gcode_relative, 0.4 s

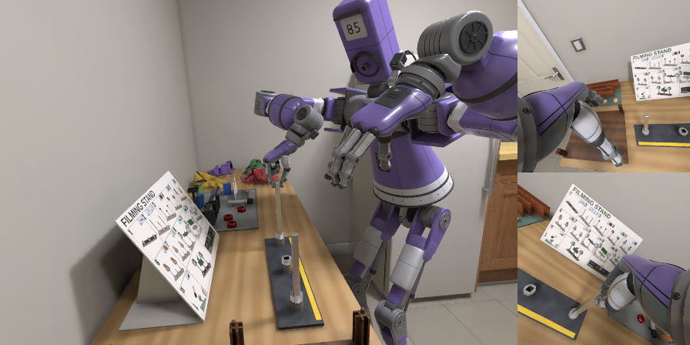R 462 -39 1022, 2 -1 -100, 92 -40 2, 2, tips 15 34 124, 16 58 126, 7 45 63, -10 43 55. L 528 373 1161, 0 -26 -97, -100 0 0, 96, tips 15 12 123, 21 -106 124, 4 -106 125, -13 -107 122. Base. Camera 871 710 1283, -41 -88 -25, -90 44 -6

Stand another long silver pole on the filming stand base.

T1 G91 G1 X-0.2 Y-0.1 Z-10.2 A0.0 B0.0 C0.0 S0.0
